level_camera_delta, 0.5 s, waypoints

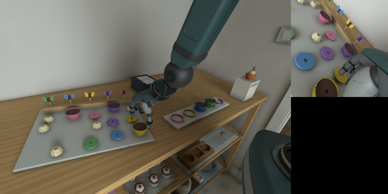R 5 324 435, 0 100 0, -69 0 72, 46, tips 15 5 125, 15 88 125, 6 43 74. Base. Camera 1213, 3 47 88, 100 -7 0

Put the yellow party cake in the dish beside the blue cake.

R499531500500500500499t500499500i500500501m500500500 B500500500
